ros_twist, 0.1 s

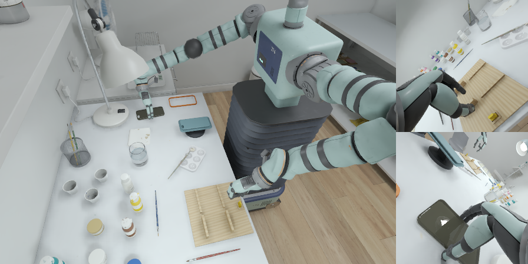R 591 -153 11, 0 2 -100, -10 99 2, 68, tips 12 -4 105, 17 76 105, 4 77 105. L 329 410 101, 0 0 -100, -100 -1 0, 15, tips 13 -20 104, 13 -58 106, 5 -36 62. Base. Camera 546 694 756, -17 -66 -73, -98 21 4

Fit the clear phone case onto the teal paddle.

right_twist: {linear: {x: 0.001, y: 0.000, z: 0.051}, angular: {x: 0.00, y: 0.00, z: 0.00}}
right_gripper: {position: 0.052}
right_thumb: {thumb_x: 0.000, thumb_y: 0.000, thumb_z: 0.000}
right_index: {index_x: 0.000, index_y: 0.000, index_z: 0.000}
right_middle: {middle_x: 0.000, middle_y: 0.000, middle_z: 0.000}
left_twist: {linear: {x: 0.000, y: 0.000, z: 0.000}, angular: {x: 0.00, y: 0.00, z: 0.00}}
left_gripper: {position: 0.015}
left_thumb: {thumb_x: 0.000, thumb_y: 0.000, thumb_z: 0.000}
left_index: {index_x: 0.000, index_y: 0.000, index_z: 0.000}
left_middle: {middle_x: 0.000, middle_y: 0.000, middle_z: 0.000}
cmd_vel: {linear: {x: 0.000, y: 0.000}, angular: {z: 0.00}}
